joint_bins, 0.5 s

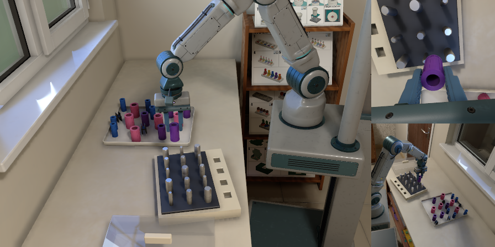R joints -29 25 2 105 0 50 -76, 476 250 182, 0 1 -100, 95 30 0, 31. Torso joints 505. Base. Camera 152 1232 841, 24 -81 -53, -97 -25 -5

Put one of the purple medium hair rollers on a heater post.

81 139 132 108 124 137 176 58 127 128 128 128
